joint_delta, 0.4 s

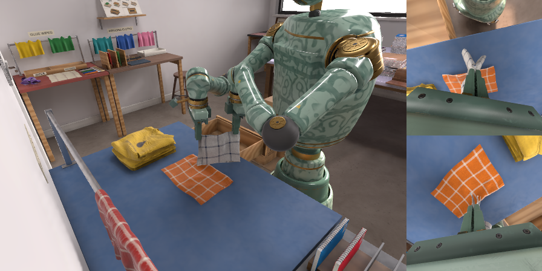R joints 62 -13 -47 68 153 145 -8, 506 62 925, 5 0 -100, 5 -100 0, 2. L joints 68 23 -74 122 116 -137 146, 361 59 927, 7 0 -100, -6 100 0, 2. Torso joints 323. Base. Camera 612 838 1376, -14 -86 -50, -98 18 -4

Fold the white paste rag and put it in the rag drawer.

R500500499500499501501498 L500501500502500500500498 B490484380
